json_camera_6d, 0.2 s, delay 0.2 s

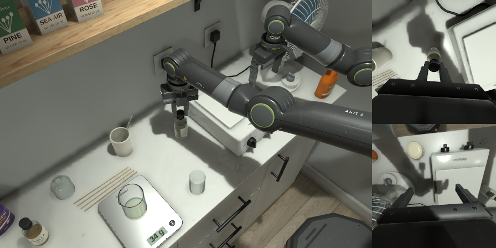R 260 -158 1004, 2 64 77, -75 51 -41, 110. L -19 -38 1003, 1 64 77, 98 -16 11, 25. Camera 868, -1 -64 -77
{"right": {"position": [0.260, -0.158, 1.004], "rotation": [0.658, 0.573, -0.488, -0.753, 0.515, -0.410], "gripper": 0.110}, "left": {"position": [-0.019, -0.038, 1.003], "rotation": [-0.193, -0.756, 0.626, 0.981, -0.155, 0.114], "gripper": 0.025}}

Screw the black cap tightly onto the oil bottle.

{"right": {"position": [0.260, -0.158, 1.004], "rotation": [0.658, 0.574, -0.487, -0.753, 0.515, -0.411], "gripper": 0.110}, "left": {"position": [-0.018, -0.030, 1.011], "rotation": [0.490, -0.673, 0.554, 0.872, 0.371, -0.321], "gripper": 0.016}}
